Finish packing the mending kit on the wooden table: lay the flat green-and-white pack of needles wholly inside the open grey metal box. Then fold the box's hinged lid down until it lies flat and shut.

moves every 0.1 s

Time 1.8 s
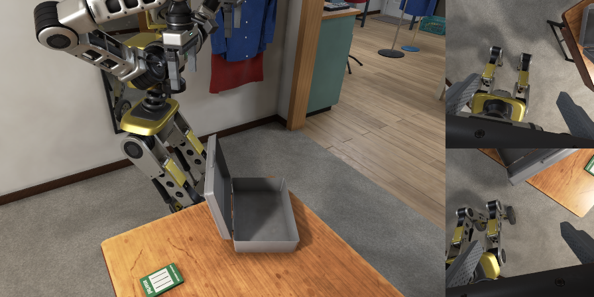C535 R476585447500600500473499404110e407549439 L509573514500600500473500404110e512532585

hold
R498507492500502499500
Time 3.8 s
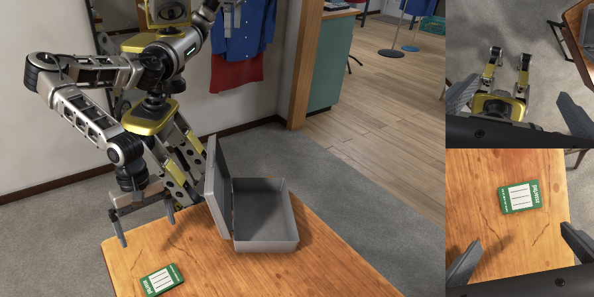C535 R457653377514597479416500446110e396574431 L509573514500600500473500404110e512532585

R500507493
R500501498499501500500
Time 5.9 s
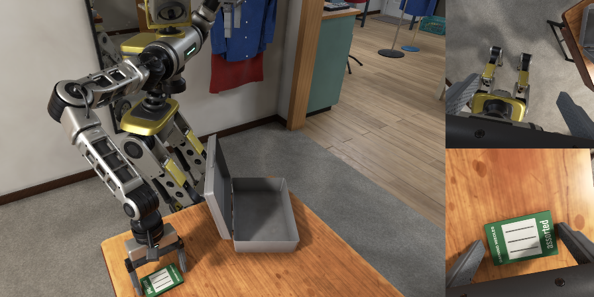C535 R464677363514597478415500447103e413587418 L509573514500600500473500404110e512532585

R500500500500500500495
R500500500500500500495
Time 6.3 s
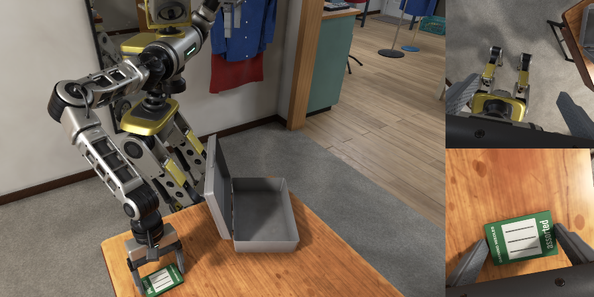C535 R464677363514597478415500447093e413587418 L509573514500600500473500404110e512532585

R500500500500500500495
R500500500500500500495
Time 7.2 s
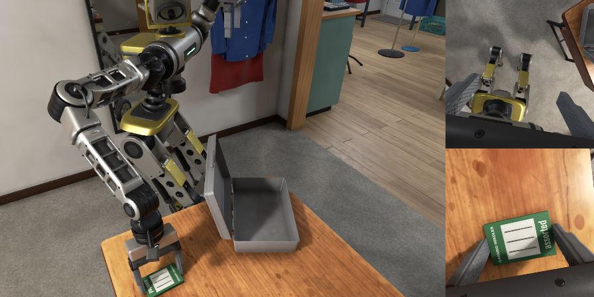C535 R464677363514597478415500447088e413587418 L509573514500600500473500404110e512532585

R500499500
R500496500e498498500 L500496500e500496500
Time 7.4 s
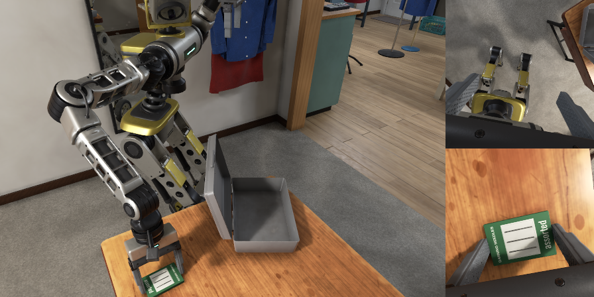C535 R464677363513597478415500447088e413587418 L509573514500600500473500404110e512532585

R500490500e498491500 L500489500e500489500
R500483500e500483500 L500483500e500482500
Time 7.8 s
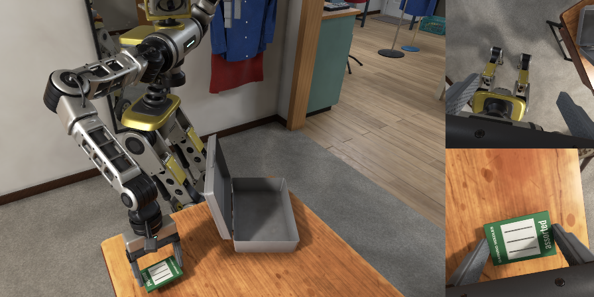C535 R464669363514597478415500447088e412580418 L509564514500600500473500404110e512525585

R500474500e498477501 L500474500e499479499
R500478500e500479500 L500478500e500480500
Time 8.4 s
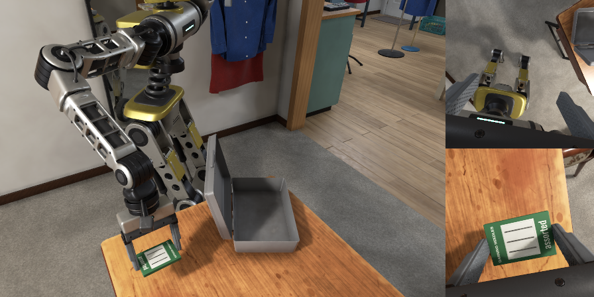C535 R464655363514597478415500447088e412566419 L509551515500600500473500404110e511511585

R500481500e500480500 L500481500e500480500
R500481500e500480500 L500481500e500480500
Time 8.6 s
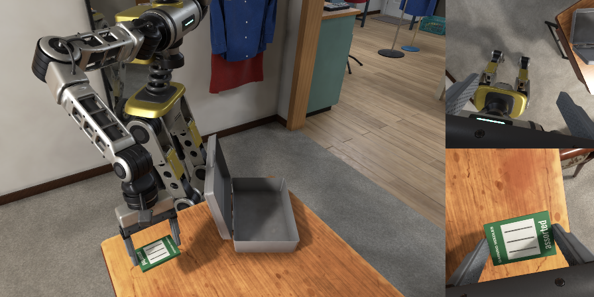C535 R464650363514597478415500447088e412562419 L509545514500600500473500404110e511507585

R500481500e500480500 L500481500e500480500
R500481500e501480500 L500481500e500480500
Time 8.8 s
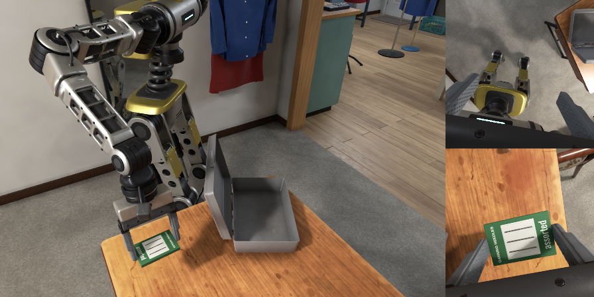C535 R464646363514597478415500447088e412558419 L509541514500600500473500404110e511503585

R500484500e502481499 L500484500e501480501
R500491500e502487499 L500491500e502485501
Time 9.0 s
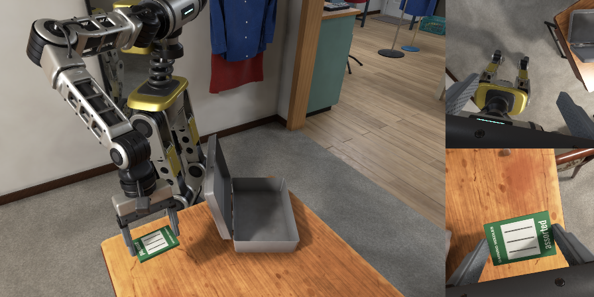C535 R464642363514597478415500447088e412553418 L509538514500600500473500404110e511498585

L500497500
R501499500
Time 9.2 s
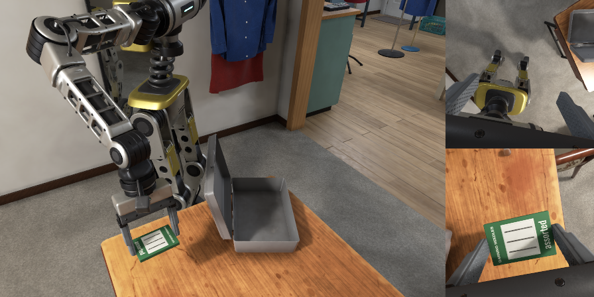C535 R464643363514597478415500447088e413552418 L509538514500600500473500404110e512496585

hold
hold
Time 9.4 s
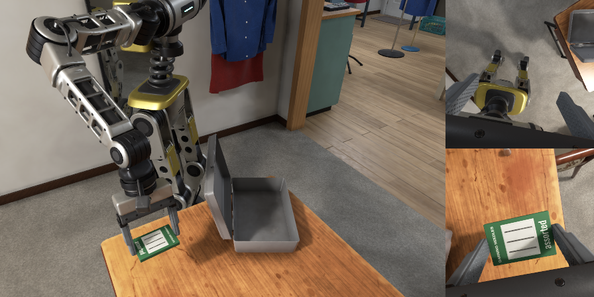C535 R464642363513597478415500447088e413552418 L509538514500600500473500404110e512497585

hold
R512489502500507500500
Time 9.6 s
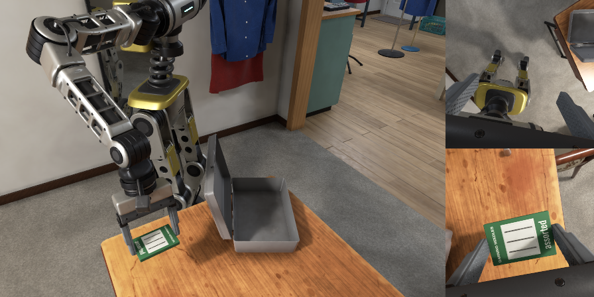C535 R464642363513597478415500447088e412552418 L509538514500600500473500404110e512497585

R525477505500515500500
R534469508500521500500
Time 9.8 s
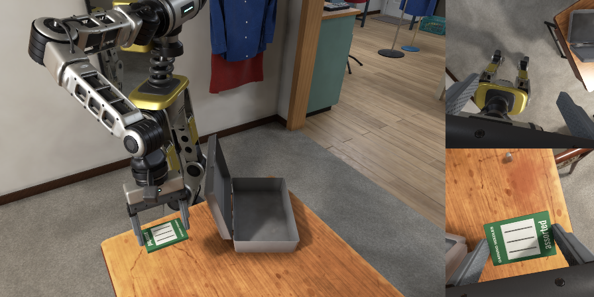C535 R471636364510597476408500461088e413552418 L509538514500600500473500404110e512497585

R538465509500523500500
R541465510500524500500
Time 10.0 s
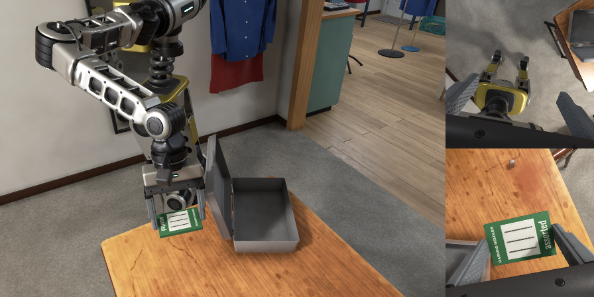C535 R480628366506597474403500478088e416554416 L509538514500600500473500404110e512497585

R542468511501525500500
R543472514501527500500
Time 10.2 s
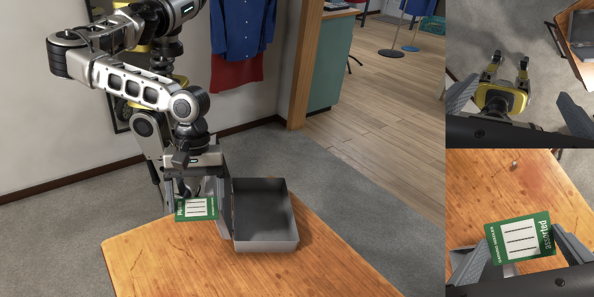C535 R487623368502597474400500492088e422557414 L509538514500600500473500404110e512497585

R544477518500528500500
R544485522500530500500
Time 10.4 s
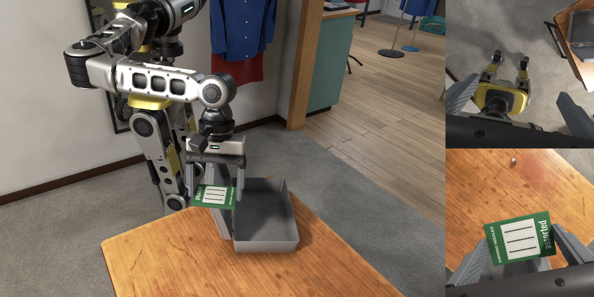C535 R499617373496597475402500519088e431562412 L509538514500600500473500404110e512497585

R542494526500531500500
R538507531500532501500
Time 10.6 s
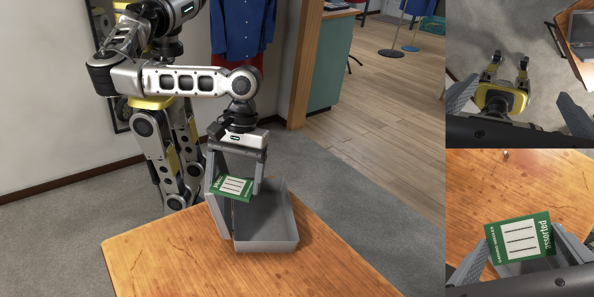C535 R506616377491597476407500536088e442566412 L509538514500600500473500404110e512497585

R534518535500531500500
R529527536500530500500
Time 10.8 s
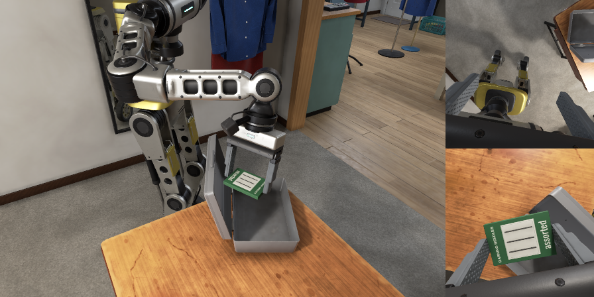C535 R515621386484597480421500561088e452570413 L509538514500600500473500404110e512497585

R524533537500528500500
R519538537500526500500e525516509
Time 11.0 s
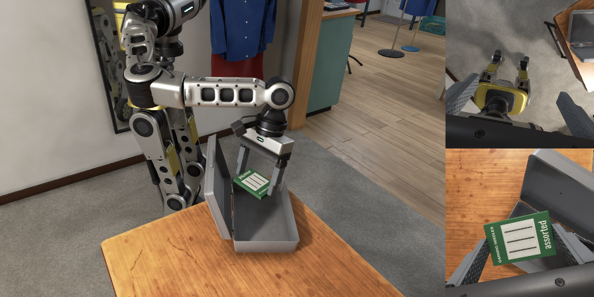C535 R520629395480597484435500576088e459574415 L509538514500600500473500404110e512497585

R516539536500525500500
R513540536500525500500
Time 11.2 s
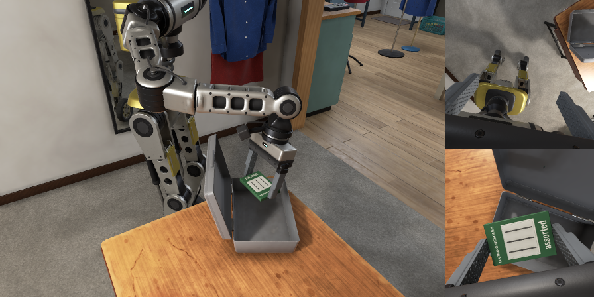C535 R524637402477597488451500587088e464577417 L509538514500600500473500404110e512497585

R512542536500526499500
R510541535500527499500
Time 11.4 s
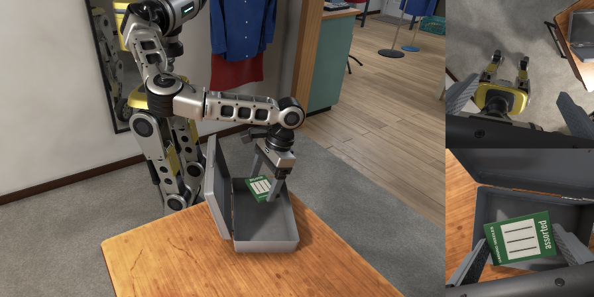C535 R525644408476597491464500593088e468582420 L509538514500600500473500404110e512497585

R508538532500527500500
R506530524500523500500
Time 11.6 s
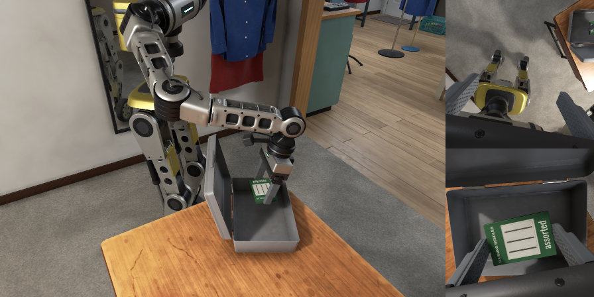C535 R527653415474596496484500599088e471587423 L509538514500600500473500404110e512497585

R504520514500517499500
R501509506500509499500
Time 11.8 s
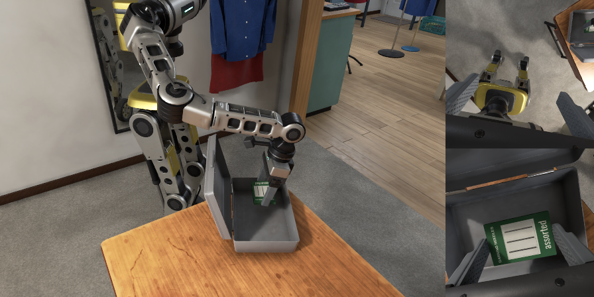C535 R528658419474597499498500600088e472589425 L509538514500600500473500404110e512497585

hold
hold
R500500500
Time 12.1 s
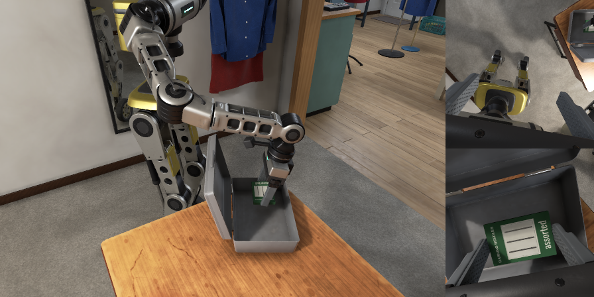C535 R528658419475597500500500600088e472590425 L509538514500600500473500404110e512497585

R500503500
R500516500
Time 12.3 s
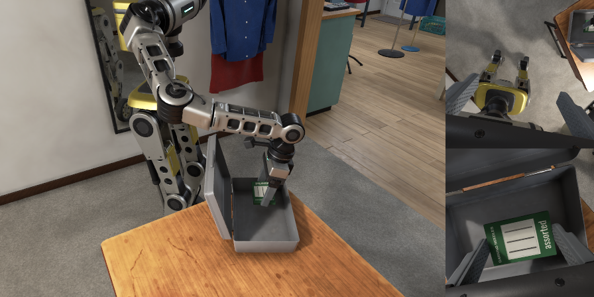C535 R528659419475597500500500600088e472590425 L509538514500600500473500404110e512497585

R500530500
R500534500
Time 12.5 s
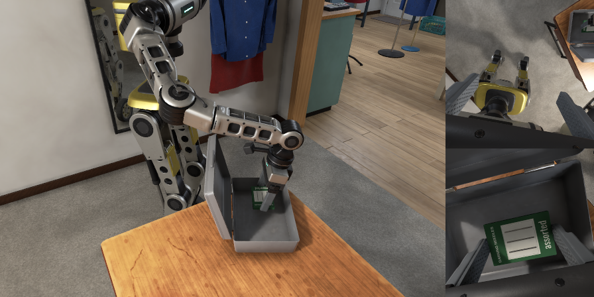C535 R528665419474597500500500600088e474592427 L509538514500600500473500404110e512497585

R501530500500500500500
R500521500
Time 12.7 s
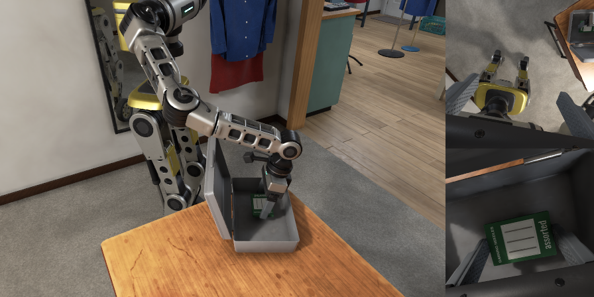C535 R528672419474597500500500600088e476595429 L509538514500600500473500404110e512497585

R500513500
R500508499
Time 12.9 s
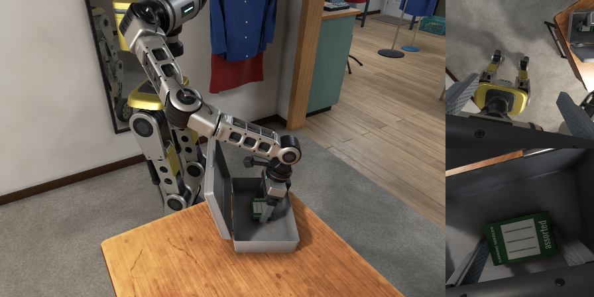C535 R528674419474597500500500600088e476596430 L509538514500600500473500404110e512497585

R500505500500500500513
hold
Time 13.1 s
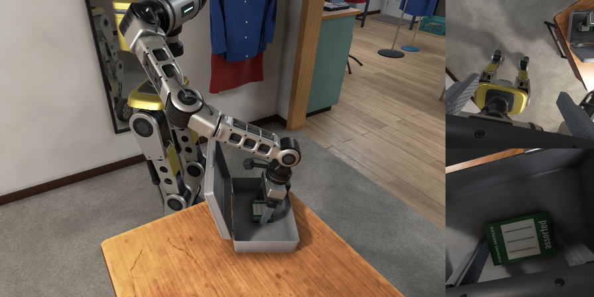C535 R528676419474597500500500600101e477596431 L509538514500600500473500404110e512497585

hold
hold
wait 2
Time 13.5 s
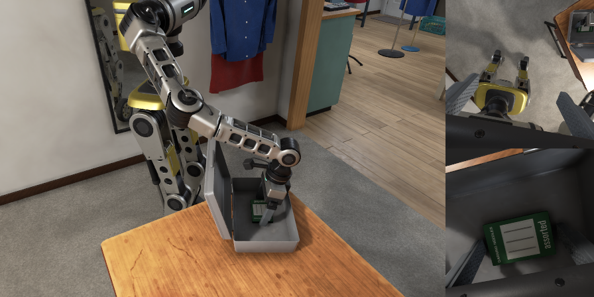C535 R528676419474597500500500600101e477596431 L509538514500600500473500404110e512497585

R497485504500500500497
R493469509499499500492
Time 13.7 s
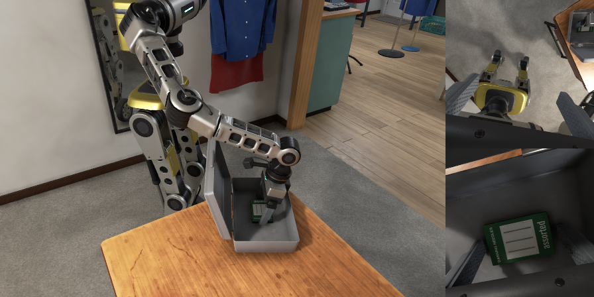C535 R528674420474597500500500600097e475595430 L509538514500600500473500404110e512497585

R487462516496492503500
R481462524492484507495
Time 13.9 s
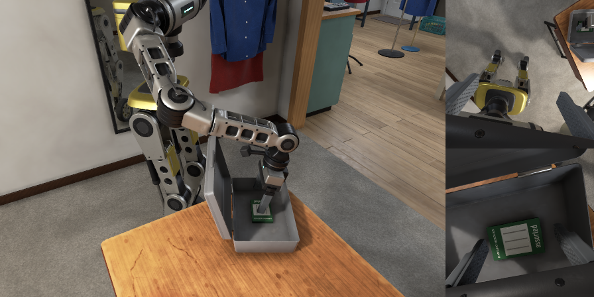C535 R525666423473596496495503600093e471592426 L509538514500600500473500404110e512497585

R479463529489479509500
R478464530488477509495
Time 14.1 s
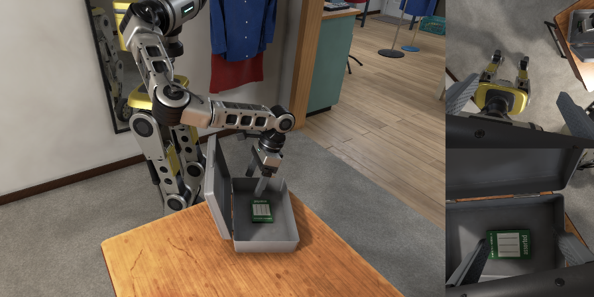C535 R522659428469594487484508598088e470590424 L509538514500600500473500404110e512497585

R477464530487476510500e507486497
R476464528487476511494e514479498
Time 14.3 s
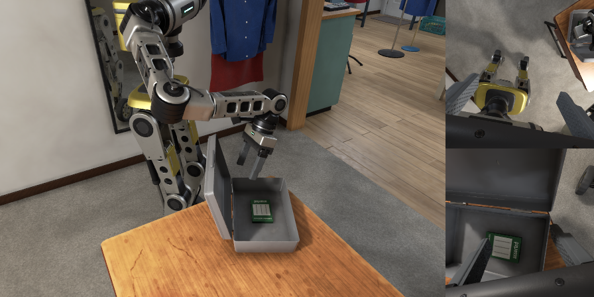C535 R516650436467589469462517591083e470587423 L509538514500600500473500404110e512497585

R475466525487476511500e517476499
R474467522487476510495e522466500
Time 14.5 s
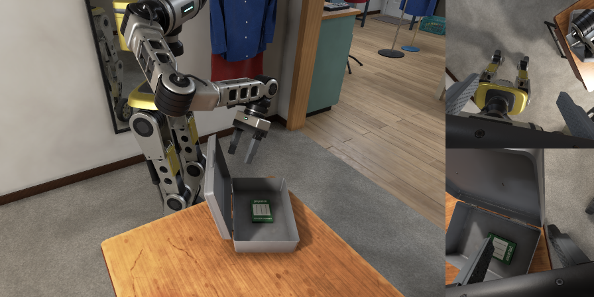C535 R512644441467585458449521583077e474582422 L509538514500600500473500404110e512496585

R471468518487476510500e527456503
R469468515487476511500e531450509
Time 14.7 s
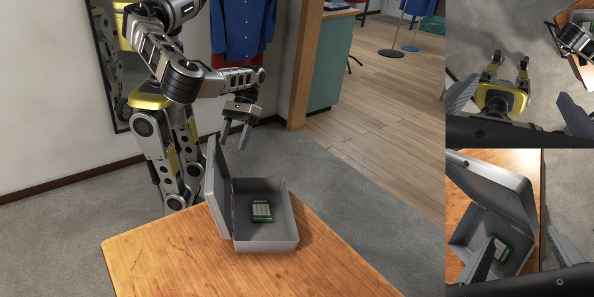C535 R505635446472576441429525566072e479573423 L509538514500600500473500404110e512497585

R472472511489480510500e529456514
R478478508491485507500e524468515
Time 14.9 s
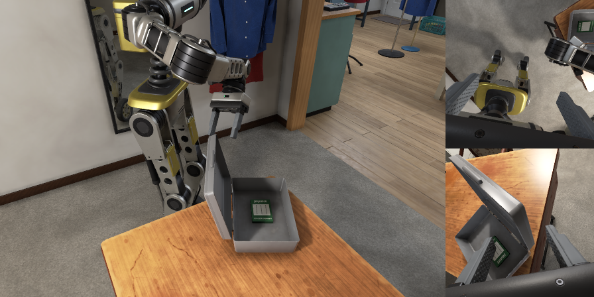C535 R498629449477569431418524552072e486563425 L509538515500600500473500404110e512497585

R487487504494491504500e514483511
R496495501498497502497e506492505
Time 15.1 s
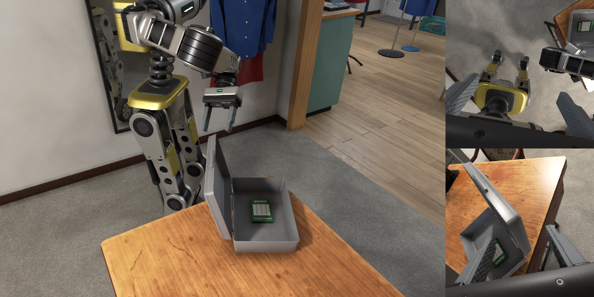C535 R495626450481565426413524544072e489559428 L509538515500600500473500404110e512497585

hold
hold
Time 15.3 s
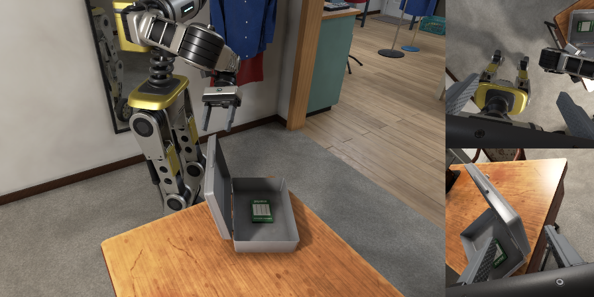C535 R495626450480565426413523544069e489558428 L509538514500600500473500404110e512496585

hold
hold
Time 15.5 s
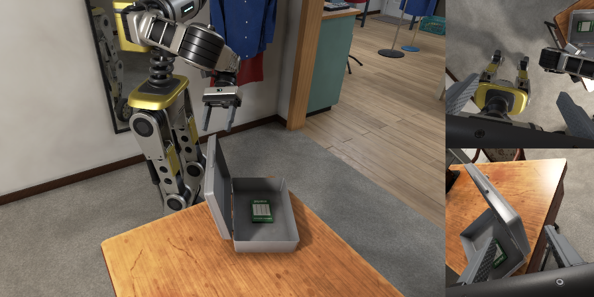C535 R495626450480565426413523544069e489558428 L509538514500600500473500404110e512496585

R497509490500500500497e497495498
R495517480500500500491e492495494
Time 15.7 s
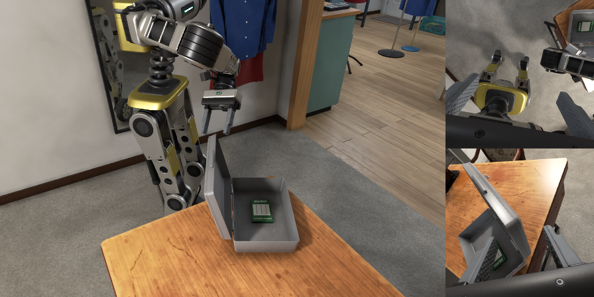C535 R494628447480564426413523544059e489557428 L509538515500600500473500404110e512497585

R495519477500499501500e489501492
R498517479501498502487e489502492
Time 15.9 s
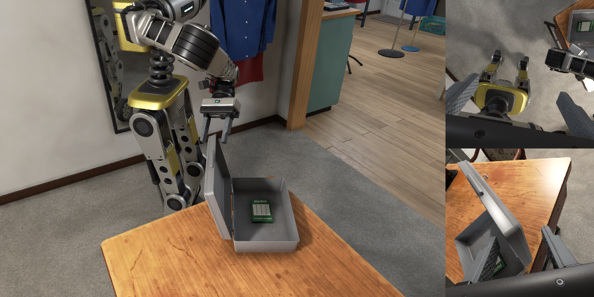C535 R493631443480564426413523543060e486557426 L509538514500600500473500404110e512496585

R508509486502494506500
R519501493503490511493
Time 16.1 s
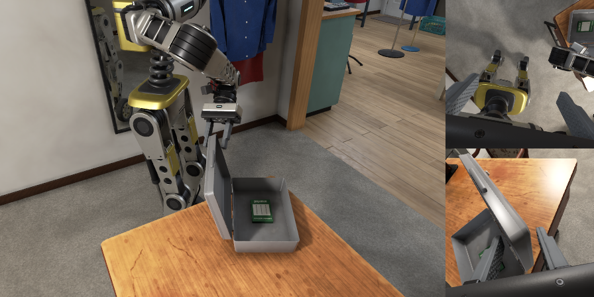C535 R496634440480565426409516539040e485557425 L509538514500600500473500404110e512496585

R527497499505486516500
R531496502506482519500
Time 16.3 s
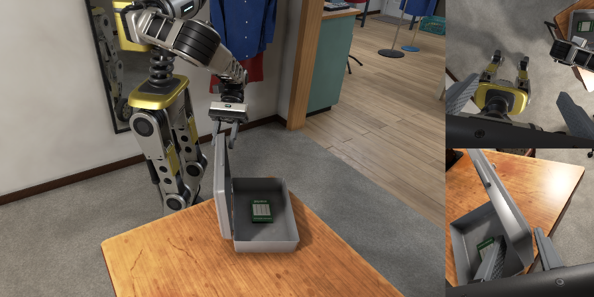C535 R500633440480565426405506532040e487555427 L509538515500600500473500404110e512496585

R530498503507480521500
R528500503507479522500
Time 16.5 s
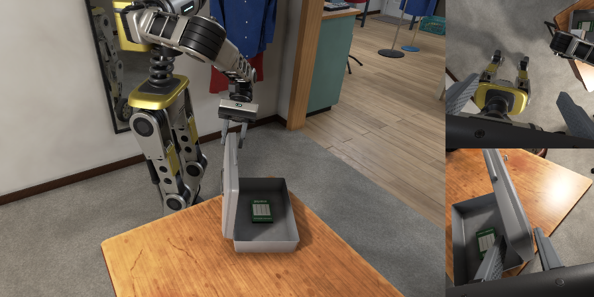C535 R508633440480566427402485513040e490554429 L509538514500600500473500404110e512496585

R525502502507479522500
R523504501507479522506
